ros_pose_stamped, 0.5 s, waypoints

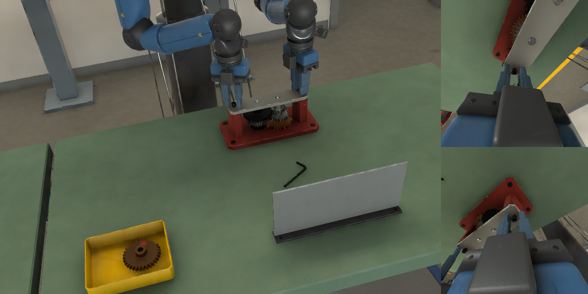R 349 -86 120, 0 0 -100, -70 -71 0, 22. L 406 98 119, 0 0 -100, -100 0 0, 21. Base. Camera 1275 -585 807, -70 34 -63, 50 86 -10
right_pose: {position: {x: 0.3490, y: -0.0857, z: 0.1197}, orientation: {x: -0.926, y: 0.378, z: -0.001, w: 0.001}}
right_gripper: {position: 0.0216}
left_pose: {position: {x: 0.4063, y: 0.0981, z: 0.1190}, orientation: {x: -0.707, y: 0.708, z: 0.001, w: 0.001}}
left_gripper: {position: 0.0208}
base: {forward: 0.0000, left: 0.0000, turn_left: 0.000}

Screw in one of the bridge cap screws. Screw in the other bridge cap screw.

right_pose: {position: {x: 0.3493, y: -0.0857, z: 0.1201}, orientation: {x: -0.988, y: -0.154, z: -0.001, w: 0.002}}
left_pose: {position: {x: 0.4066, y: 0.0981, z: 0.1194}, orientation: {x: -0.969, y: 0.246, z: 0.001, w: 0.001}}
base: {forward: 0.0000, left: -0.0001, turn_left: 0.000}
